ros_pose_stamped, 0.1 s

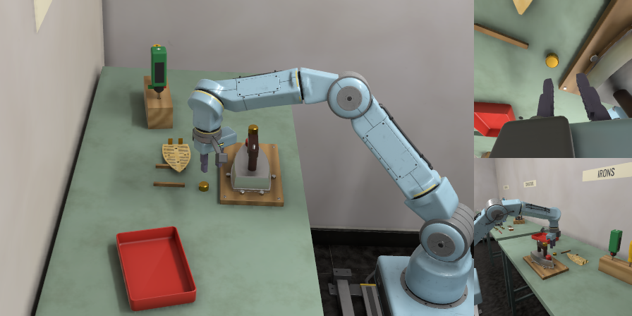R 641 -175 75, -1 -1 -100, -82 -57 1, 33. Base. Camera 666 1386 1165, -5 -83 -56, -100 2 6
pose: {position: {x: 0.6415, y: -0.1745, z: 0.0749}, orientation: {x: 0.886, y: -0.463, z: -0.002, w: 0.004}}
gripper: {position: 0.0327}
base: {forward: 0.0000, left: 0.0000, turn_left: 0.000}

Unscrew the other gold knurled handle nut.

pose: {position: {x: 0.6299, y: -0.1824, z: 0.0979}, orientation: {x: 0.757, y: -0.654, z: 0.001, w: 0.005}}
